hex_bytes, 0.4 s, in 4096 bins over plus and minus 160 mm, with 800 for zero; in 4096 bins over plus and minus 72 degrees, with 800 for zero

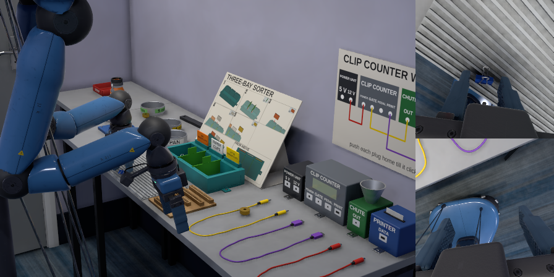R -75 713 1373, 19 98 7, 35 0 -94, 94. L -276 822 1936, -1 100 0, 89 1 -46, 42. Base. Camera 851, 0 35 94, 100 0 0

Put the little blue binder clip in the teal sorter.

8008008008008008000008028018497F38017FAFAD800800800
